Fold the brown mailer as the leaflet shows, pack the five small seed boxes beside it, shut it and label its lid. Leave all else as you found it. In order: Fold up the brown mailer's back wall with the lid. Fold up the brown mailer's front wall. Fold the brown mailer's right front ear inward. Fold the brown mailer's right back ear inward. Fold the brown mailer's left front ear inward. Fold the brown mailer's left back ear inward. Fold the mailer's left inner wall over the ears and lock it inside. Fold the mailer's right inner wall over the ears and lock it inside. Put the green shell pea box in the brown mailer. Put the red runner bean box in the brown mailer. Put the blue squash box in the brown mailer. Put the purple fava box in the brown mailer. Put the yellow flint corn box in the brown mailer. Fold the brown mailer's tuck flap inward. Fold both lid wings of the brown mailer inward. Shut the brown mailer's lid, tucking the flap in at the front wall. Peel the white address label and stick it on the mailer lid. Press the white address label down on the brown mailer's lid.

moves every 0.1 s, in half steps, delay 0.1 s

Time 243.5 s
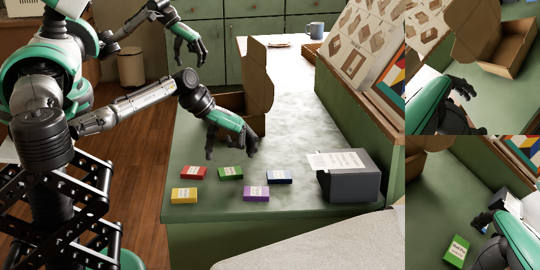C524 R509623498500600500599500513085t515497625i524597625m507597625r490541566l479539560e425579433 L482602632500600500405500532057t515489625i524417626m506417625r490460566l479461560e399596682

R500540502t500501500i500499500
R498534502t500506501i500497501m500496500r500500499l500500499
R498526502t500504500i500496500r500500501l500500499
R500516500i500498500m500499500r500499500
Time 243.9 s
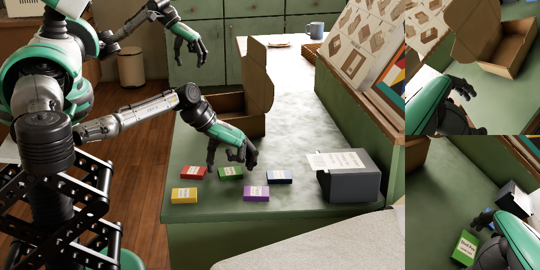C524 R509632498499600500599501512079t515500625i524594626m507594625r490541565l479539560e426581433 L482602632500600500405500532057t515489625i524417626m506417625r490460566l479461560e399596682

Rt500498499i500501499m500499500r500500501l500500501
Rt500500499i500501500m500498500
Rt500506500i500497500m500495499r500500498l500500499
Rt500504500i500495500m500496500r500499500l501500500
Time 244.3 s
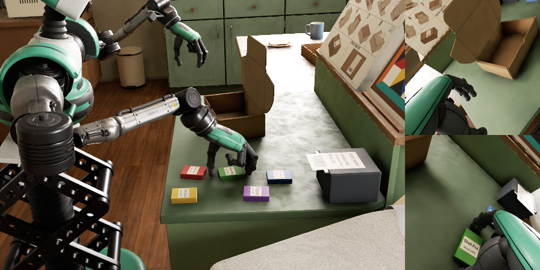C524 R509634498500600500599500512075t515502624i524593625m506592625r490540566l479539560e426581434 L482602632500600500405500532057t515489625i524417626m506417625r490460566l479461560e399596682

Rt500508500i500490500m500492500r500500501
Rt500511500i500489500m500488500r500500501l500500501
Rt500501500i501500500m500499500
Rt500505500i500499500m500498500r500500499l500500499
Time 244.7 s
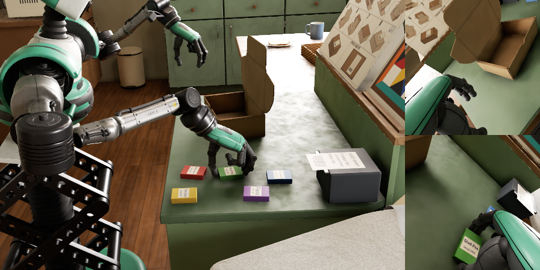C524 R509634498500600500599500512056t515511624i523582626m506582625r490540566l479539560e426581434 L482602632500600500405500532057t515489625i524417626m506417625r490460566l479461560e399596682

Rt500511499i500496500m500496499r500500497l501500497
Rt501515499i499493500m500493499
R500494500r500500497l501500497
R500474500t501514498i499492499m500491498r500500497
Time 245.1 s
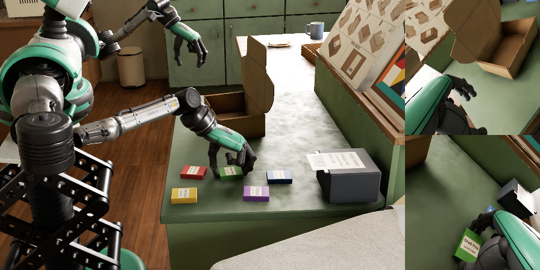C524 R509634498500600500599500512054t515514624i524582626m507582625r490540563l479539557e426581434 L482602632500600500405500532057t515489625i524417626m506417625r490460566l479461560e399596682

R500454500r500500497l500500498
R500462500r500500497l500500498
Rm499492499r500500497l500500498
hold
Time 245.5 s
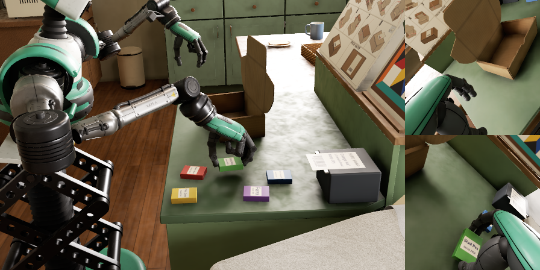C524 R509628498500600500599500512053t515513624i523581625m507581625r490540560l479539554e426580433 L482602632500600500405500532057t515489625i524417626m506417625r490460566l479461560e399596682

R500500500t500515498r500501498l500501498
R501494504
R506466529500498500500
R511438558500494500500m500493499r499501499l500501499e548492518
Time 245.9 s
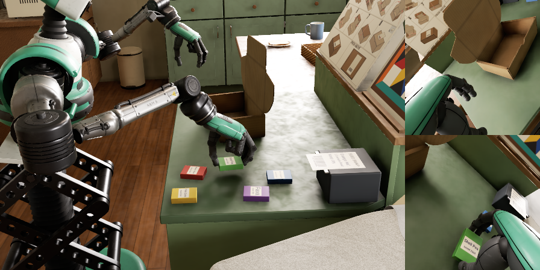C524 R509627499499600500599501512053t515513624i523581625m506581625r491540557l479540552e426580434 L482602632500600500405500532057t515489625i524417626m506417625r490460566l479461560e399596682

R516432581500490500500e569488531
R519442589500488500500
R520460597500488500500r500502499l500501499
R521472602500488498500
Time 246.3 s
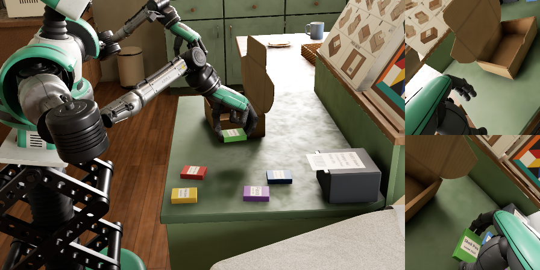C524 R513614516500600500598500519053t515513624i523581625m506581625r490541557l478541551e439579440 L482602632500600500405500532057t515489625i524417626m506417625r490460566l479461560e399596682

R519480605500488498500
R514484607500490500500e572492570
R508490608e567490575
R500496609500502500500e560492578
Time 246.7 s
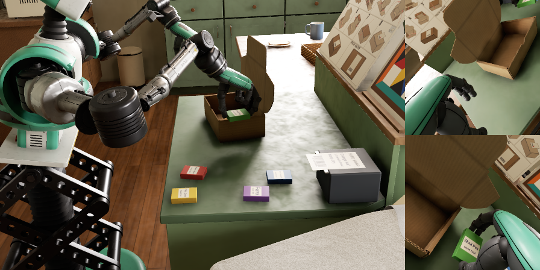C524 R516610538499600499597501526053t515513624i523581625m506581625r490543556l478542551e455578453 L482602632500600500405500532057t515489625i524417626m506417625r490460566l479461560e399596682

R494502608500506500500e556496584
R493506604500508498500e548496585
R493526586500508498500
R494546564502506498500
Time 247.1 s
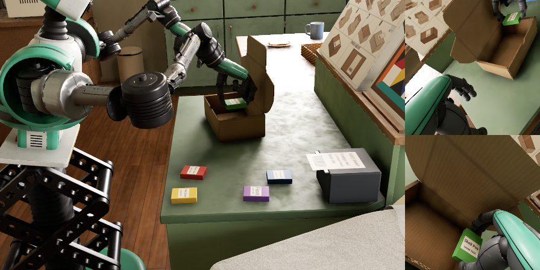C524 R516611560500600499598500522053t515513624i523581625m506581625r490543556l478542551e467577471 L482602632500600500405500532057t515489625i524417626m506417625r490460566l479461560e400596682

R496564534
R496572512
R498566500500500500500
R498556500e498518498
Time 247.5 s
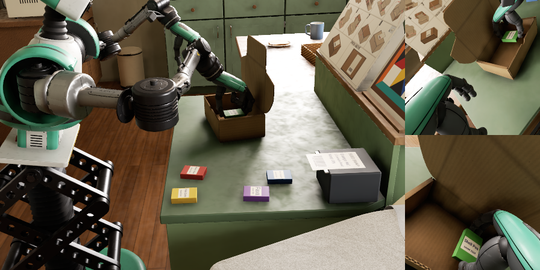C524 R515622566500600500598500520053t515513624i523581625m506581625r490543556l478542551e470582478 L482602632500600500405500532057t515489625i524417626m506417625r490460566l479461560e400596682

R500542500
R500532500
R500518498
hold
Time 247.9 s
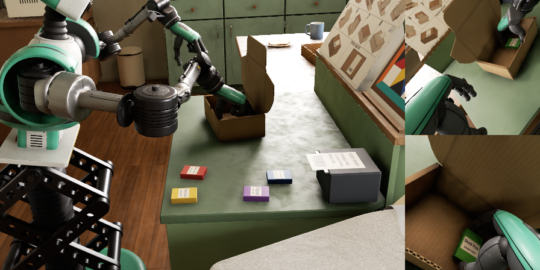C524 R515633566500600500598500520053t515513624i523581625m506581625r490543556l478542551e470585478 L482602632500600500405500532057t515489625i524417626m506417625r490460566l479461560e400596682

R500500500
hold
Rt501511499i500495500m500494499
Rt500504500i500498500m500498500
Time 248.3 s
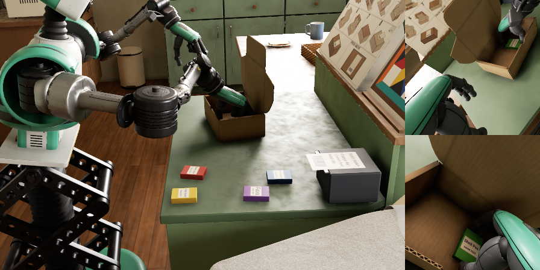C524 R515633566500600500598500520054t515513624i523582625m506581625r490543556l478542551e470586478 L482602632500600500405500532057t515489625i524417626m506417625r490460566l479461560e400596682

Rt500499500i500501500m500501500
Rt500499500i500501500m500501500
Rt500499500i500502500m500502500
Rt500498500i500502500m500502500
Rt500495500i500504500m500504500r500499501l500499501
Rt500496500i500503500r500499502
Rr500498506l501498505
Rr500499504l501499504
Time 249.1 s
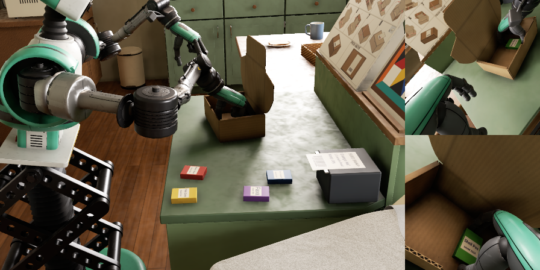C524 R515633566500600500598500520064t515507624i523586625m506586625r490542557l478541551e470586478 L482602632500600500405500532057t515489625i524417626m506417625r490460566l479461560e400596682

R498494500r500498504l501499506
R498464500r500498503
R500430498i500501500m500501500r500499503l500499503
R502408488
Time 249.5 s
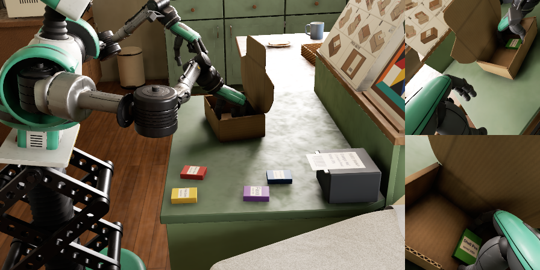C524 R515631566500600500598500520065t515507624i523587625m506587625r490539563l479539558e470585478 L482602632500600500405500532057t515489625i524417626m506417625r490460566l479461560e400596682

R503408474500498500500t500497500i500503500m500503500r500501501l500500501e494458483
R506436438500494500500r500501501e478470449
R506468404500490500500i500502500r500501501e460490418
R503494383500486500500t500497500i500503500m500503500r500500501e444504402
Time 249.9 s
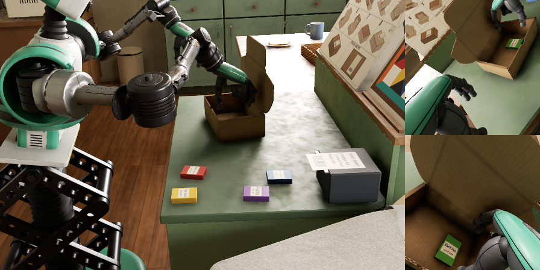C524 R515615563500600500598500521069t515505624i524589626m506589625r490540565l478539559e468578473 L482602632500600500405500532057t515489625i524417626m506417625r490460566l479461560e399596682

R497500385500480500500 L500498498
R481506401500472500500t500497500i500502500
R468508419500466500500t500499500
R462510437500462500500
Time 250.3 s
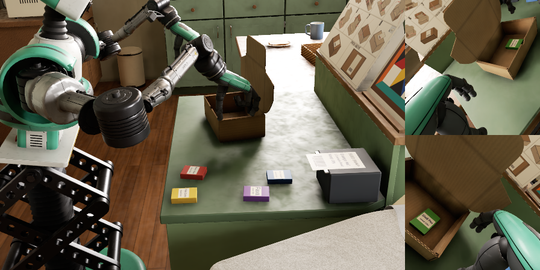C524 R515613537501600500593500536076t515502624i524592626m506592625r490540566l478539560e454579452 L482602632500600500405500532057t515489625i524417626m506417625r490460566l479461560e399596682

R461510445500460500500
R460512448500460502500
R460512450500460502500
R460512450500460500500t500505500i500498500m500498500
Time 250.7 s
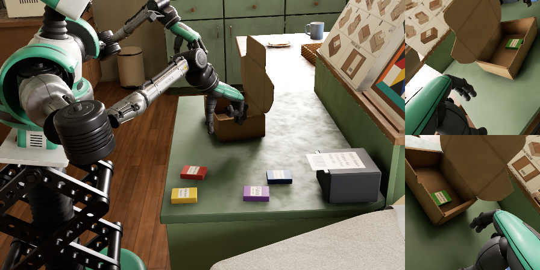C524 R506616525501600500580500561076t515501624i524592626m506592625r490540566l478539560e440580440 L482602632500600500405500532057t515489625i524417626m506417625r490460566l479461560e399596682

R460512450500460500500t500501500i500499500m500499500
R460512450500460500500t500504500i500498500m500497500
R460512450500460502500t500499500i500499500m501500500
R460512448500460502500i501500500m500501500
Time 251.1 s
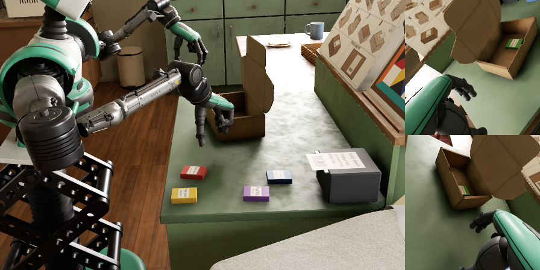C524 R498618515501600500559500581072t515504624i524591626m506591625r490540566l478539560e427579434 L482602632500600500405500532057t515489625i524417626m506417625r490460566l479461560e399596682

R460512449500460500500i501500500m500501500
R460512450500460500500i500500499
R462512453500464502500i499500500
R476508471500476502500
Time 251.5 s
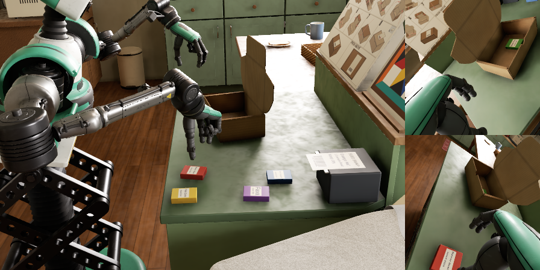C524 R489621504501600500533499594073t515503624i524590625m506591625r490540566l478539560e417577431 L482602632500600500405500532057t515489625i524417626m506417625r490460566l479461560e400596682

R491502489
hold
hold
R500520502498492500500t500502500i500498500m500498500
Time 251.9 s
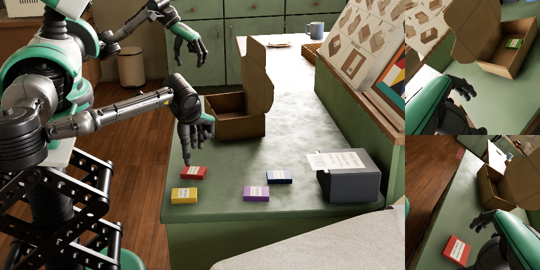C524 R486622501500600501523499597073t515503624i523591626m506591625r490540566l478539560e414577430 L482602632500600500405500532057t515489625i524417626m506417625r490460566l479461560e400596682

R498540502498486500500t500504500i500499500
R498548502500486500500t500502500i500499500m500498500
R498542502500490500500t500502500i500499500
R498534502500494500500t500506500i500496500m500496500r500501499l500500499
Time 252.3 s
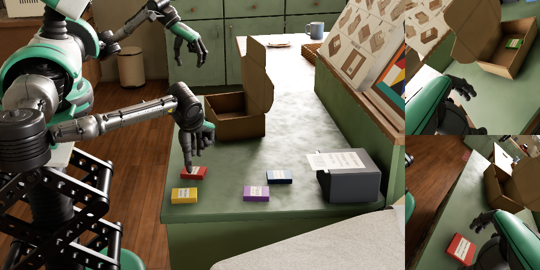C524 R486628501500600500515500599069t515506624i523589626m506589625r490540566l478539560e416578431 L482602632500600500405500532057t515489625i524417626m506417625r490460566l479461560e400596682

R498526500t500503500m500496500r500500501l501500500
R500514500t500503500i500498500m500498500r499500500
R500506500t501509500i500495500m500495500r500500498l500500498
Rt500501500i500499500m500499500r500501500l499500500
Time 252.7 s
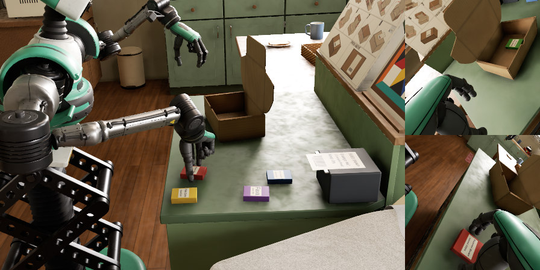C524 R486634501500600500513500599061t515509624i523586625m506586625r490540566l479539559e417579431 L482602632500600500405500532057t515489625i524417626m506417625r490460566l479461560e400596682

Rt500506500i500497500m500496500r500500499l500500499
Rt500502500i500496500m500496500r500500502l501500501
Rt500508500i500491500m500490500r500500501
Rt500505500i500488500m500488500r500500501l500500501
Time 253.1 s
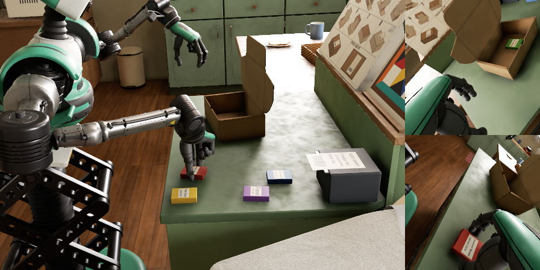C524 R486634501500600500513500599051t515516625i523582626m506581625r490540565l479539559e417579431 L482602632500600500405500532057t515489625i524417626m506417625r490460566l479461560e400596682

Ri500495500m500495500
Rt500502499i500500499m500500499
Rt501510498i500499499m500499498r500500498l500500499
Rt501515497i500495499m500495498r500500497l501500497
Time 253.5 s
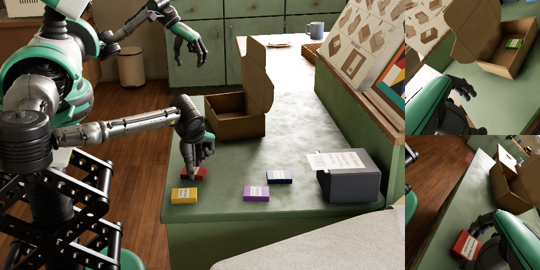C524 R486634501500600500513500599043t515517625i523575626m506574626r490540566l478539560e417579431 L482602632500600500405500532057t515489625i524417626m506417625r490460566l479461560e400596682

R500494500i499493499m500493498r500500497
R500472500t501513498i499492499m500492499r500500497l501501497
R500454500t501513498r500500497
R498464500t501514498r500500497l500500498
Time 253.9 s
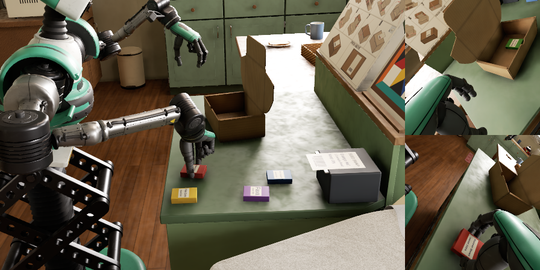C524 R486632501500600500513500599041t515520624i523576625m507575625r490540562l479539556e417578431 L482602632500600500405500532057t515489625i524417626m506417625r490460566l479461560e400596682

R500484500r500500497l500500498
R500498500
Rr500501497l500501498
R502496502500502500500
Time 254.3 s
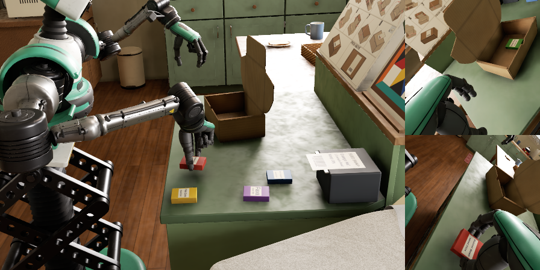C524 R486627501500600500513500599041t515519624i523575625m507574625r490540559l479540554e417578431 L482602632500600500405500532057t515489625i524417626m506417625r490460566l479461560e400596682

R514478518500514500500
R528460536500528500500r499501499l500501499
R537450545500538500500
R537450545500540500500
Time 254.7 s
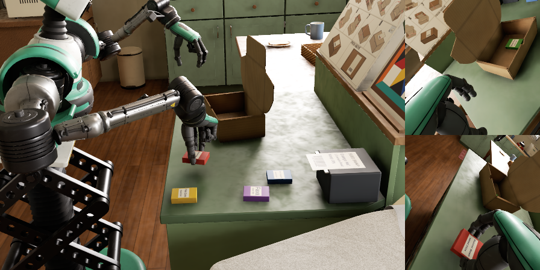C524 R489623505500600500523500597041t515519624i523575625m507574625r490541557l478541552e419578431 L482602632500600500405500532057t515489625i524417626m506417625r490460566l479461560e400596682

R537458543502538500500r500502499
R535468543502538500500e541496513
R535478543500538500500
R535484545500538500500
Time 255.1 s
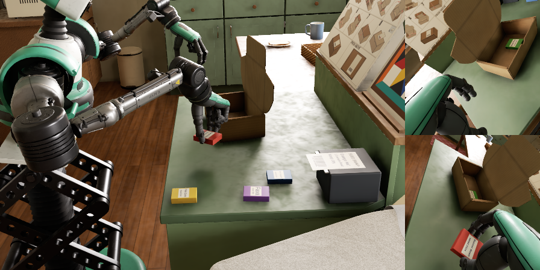C524 R496615514499600500549500587041t515519624i523575625m507574625r490543556l478542551e427579434 L482602632500600500405500532057t515489625i524417626m506417625r490460566l479461560e400596682

R535490545500538500500
R535492543500540498500
R535492543500540500500
R535492543500538500500
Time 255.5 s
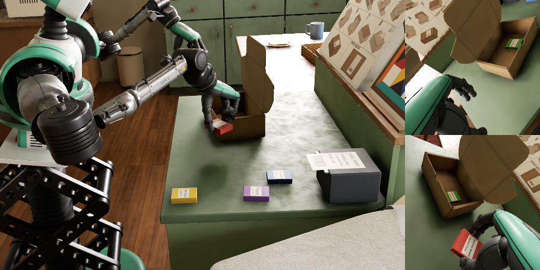C524 R504612523500600500571500570041t515519624i523575625m507574625r490543556l478542551e437578439 L482602632500600500405500532057t515489625i524417626m506417625r490460566l479461560e400596682

R537492543500538500500
R535494545500538500500
R534494553500540500500
R530494564498538500500
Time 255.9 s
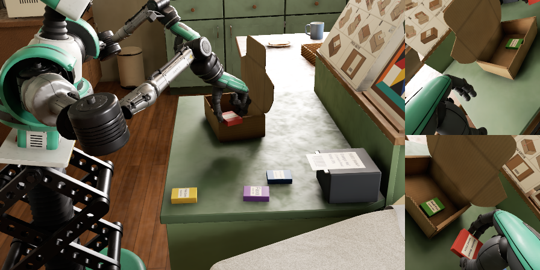C524 R512611532499600500588500547041t515519624i523575625m507574625r490543556l478542551e449578447 L482602632500600500405500532057t515489625i524417626m506417625r490460566l479461560e400596682

R517494585498530500500
R501498603500520500500e563488587
R490502612500512498500e557488592
R487502613500508498500e549490593
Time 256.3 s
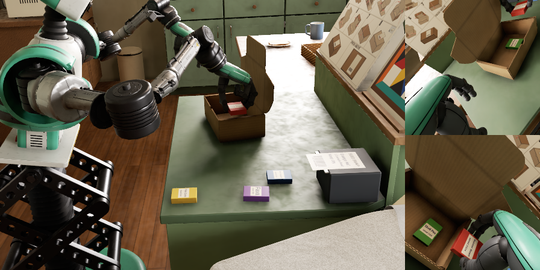C524 R516610549499600500596501527041t515519624i523575625m507574625r490543556l478542551e463577463 L482602632500600500405500532057t515489625i524417626m506417625r490460566l479461560e400596682

R486502611500506500500e542492598
R486504609500506500500e534494599
R486522595e525502590
R488540575500504498500
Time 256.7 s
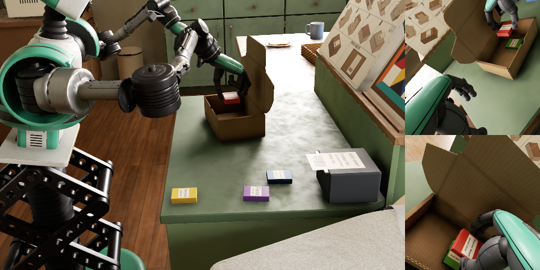C524 R513610572499600500598501521041t515519624i523575625m507574625r490543556l478542551e472575483 L482602632500600500405500532057t515489625i524417626m506417625r490460566l479461560e400596682

R492560543
R496570516
R498570500
R498560498
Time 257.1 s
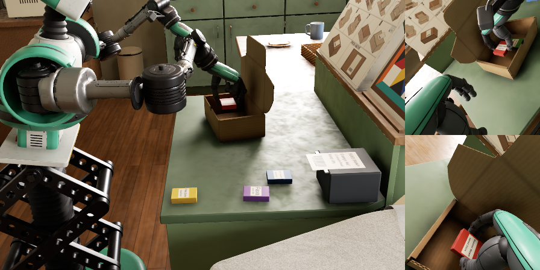C524 R512622583500600500598500520041t515519624i523575625m507574625r490543556l478542551e474579493 L482602632500600500405500532057t515489625i524417626m506417625r490460566l479461560e400596682

R500548500e498516498
R500534500
R500518500
hold
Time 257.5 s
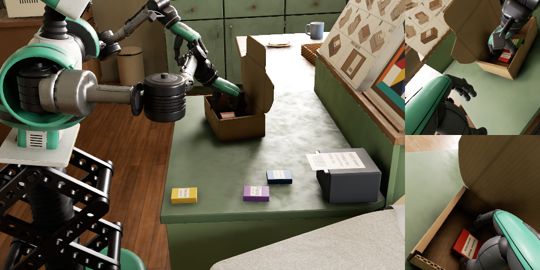C524 R512632583500600500598500520041t515519624i523575625m507574625r490543556l478542551e473584492 L482602632500600500405500532057t515489625i524417626m506417625r490460566l479461560e399596682

hold
Rt501511498i500495499m499495498
Rt500504500i500498500m500498500
Rt500499500i500501500m500501500
Rt500499500i500501500m500501500
Rt500499500i500502500m500502500
Rt500498500i500503500m500503500
Rt500496500i500504500m500504500
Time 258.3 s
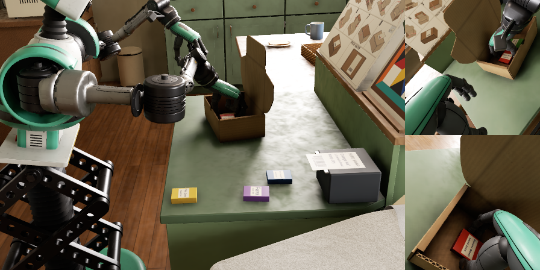C524 R512633583500600500598500520045t515517625i524577625m506576625r490543556l478542551e473584492 L482602632500600500405500532057t515489625i524417626m506417625r490460566l479461560e399596682

Ri500502500m500504500r500499501l500499501
Rm500502500r500500503l500498504
Rr500499504l500499503
R498494500r500497505l501498503
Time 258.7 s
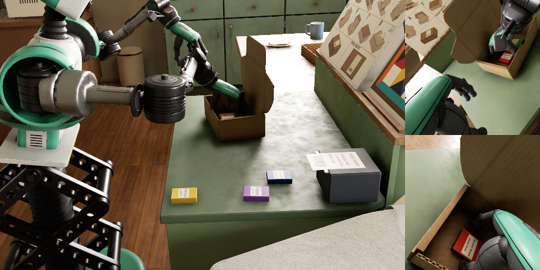C524 R512633583500600500598500520052t515513625i524580625m506580625r490543558l478540554e473584492 L482602632500600500405500532057t515489625i524417626m506417625r490460566l479461560e399596682

R498466500r500498505l501499504
R500434498r500499505
R501412494l500501503
R502410482t500499500i500502500m500502500r500500502l500500502e500458488
